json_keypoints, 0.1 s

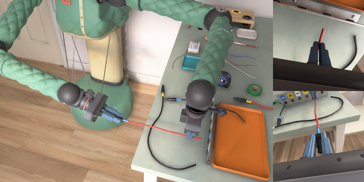R 707 507 38, -6 93 -36, 100 6 0, 14. L 693 783 39, 0 -1 -100, 100 6 0, 5. Camera 1258 792 761, -68 -26 -69, -35 94 -1
{"right": {"points": [713.3, 395.1, 81.1, 689.5, 505.8, 37.7, 723.8, 507.8, 37.5]}, "left": {"points": [694.0, 783.5, 158.9, 705.8, 783.6, 38.9, 681.0, 782.2, 39.0]}}

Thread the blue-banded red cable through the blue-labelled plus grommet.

{"right": {"points": [714.1, 397.5, 81.1, 697.3, 508.5, 37.5, 717.3, 509.7, 37.4]}, "left": {"points": [693.3, 788.0, 157.7, 702.7, 788.5, 37.6, 682.6, 787.4, 37.7]}}
